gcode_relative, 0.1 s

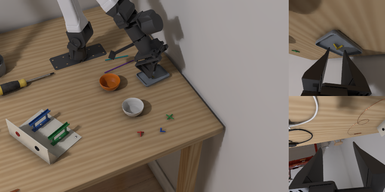R 320 -339 120, 58 38 -72, -41 90 15, 75. L 270 485 25, 43 37 -82, -66 75 -1, 34. Camera 1315 -101 1167, -61 33 -73, 46 89 2

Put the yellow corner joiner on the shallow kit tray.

T2 G91 G1 X-2.4 Y-1.2 Z16.1 A0.2 B-0.4 C0.0 S44.7
